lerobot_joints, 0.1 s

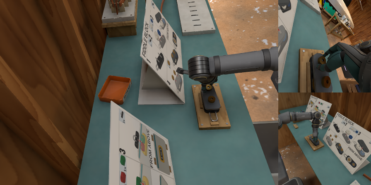R joints -44 59 -58 64 18 102 126, 494 45 62, 0 0 -100, -69 -72 0, 18, tips 13 18 104, 13 61 105, 5 37 62. Torso joints 463. Base. Camera 675 615 724, 10 -65 -76, -99 -2 -12
{"j1.pos": -44.0, "j2.pos": 58.9, "j3.pos": -58.0, "j4.pos": 64.0, "j5.pos": 18.3, "j6.pos": 102.1, "j7.pos": 126.5, "grip.pos": 23, "thumb_x.pos": 12.9, "thumb_y.pos": 17.6, "thumb_z.pos": 104.3, "index_x.pos": 12.5, "index_y.pos": 60.5, "index_z.pos": 105.4, "middle_x.pos": 5.3, "middle_y.pos": 36.7, "middle_z.pos": 62.2, "t1.pos": 463.5, "forward.pos": 0.0, "left.pos": 0.0, "turn_left.pos": 0.0}

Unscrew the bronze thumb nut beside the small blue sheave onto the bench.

{"j1.pos": -44.0, "j2.pos": 58.9, "j3.pos": -58.0, "j4.pos": 64.0, "j5.pos": 18.2, "j6.pos": 102.1, "j7.pos": 126.4, "grip.pos": 16, "thumb_x.pos": 12.9, "thumb_y.pos": 21.0, "thumb_z.pos": 104.3, "index_x.pos": 12.5, "index_y.pos": 55.0, "index_z.pos": 105.4, "middle_x.pos": 5.2, "middle_y.pos": 36.7, "middle_z.pos": 62.4, "t1.pos": 463.5, "forward.pos": 0.0, "left.pos": 0.0, "turn_left.pos": 0.0}
